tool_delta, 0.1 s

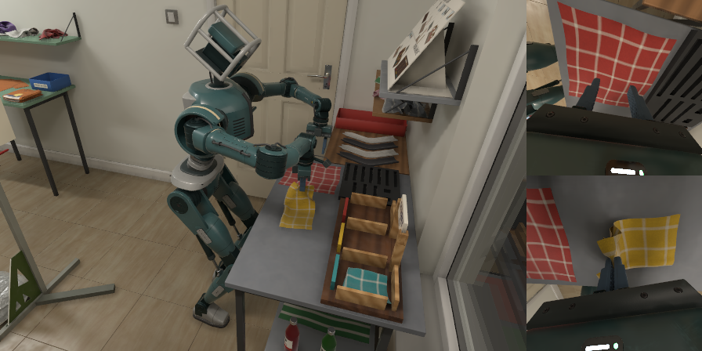R 168 772 1172, 1 100 8, -8 8 -99, 3. L 260 754 1458, -5 99 -15, 96 1 -29, 50. Base. Camera 1629, 1 52 85, 100 -2 0

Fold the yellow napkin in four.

R498519496508500500503 B500500500
